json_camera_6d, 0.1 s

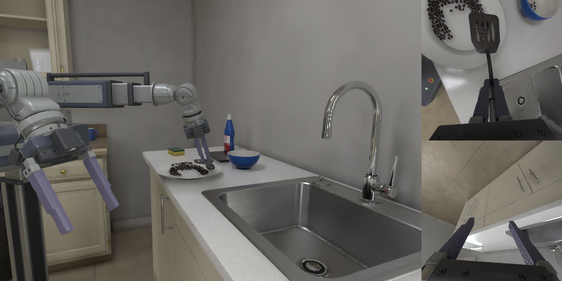R -191 114 417, 52 85 -10, 40 -14 91, 80. L -17 67 918, 26 90 36, 95 -31 9, 9. Camera 308, 0 -99 -15
{"right": {"position": [-0.191, 0.114, 0.417], "rotation": [-0.752, 0.515, 0.411, 0.399, -0.141, 0.906], "gripper": 0.080}, "left": {"position": [-0.017, 0.067, 0.918], "rotation": [-0.192, -0.319, 0.928, 0.946, -0.311, 0.089], "gripper": 0.009}}

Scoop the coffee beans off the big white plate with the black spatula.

{"right": {"position": [-0.191, 0.114, 0.417], "rotation": [-0.752, 0.515, 0.411, 0.399, -0.140, 0.906], "gripper": 0.080}, "left": {"position": [-0.062, 0.077, 0.886], "rotation": [-0.104, -0.215, 0.971, 0.961, -0.274, 0.043], "gripper": 0.000}}
